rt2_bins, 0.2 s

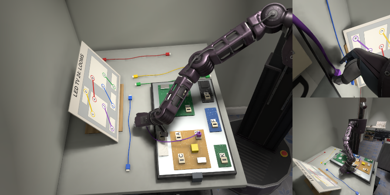R 507 -506 12, -39 -33 -86, 65 -76 0, 28, tips 13 9 105, 13 64 105, 5 36 62, -8 34 55, -18 33 50. Base. Camera 1019 -71 1040, -50 -38 -78, -55 83 -6

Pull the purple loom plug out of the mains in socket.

0 128 128 128 128 128 128 184 128 130 128 128 126 128 128 128 128 128 128 128 128 128 128 128 128 128
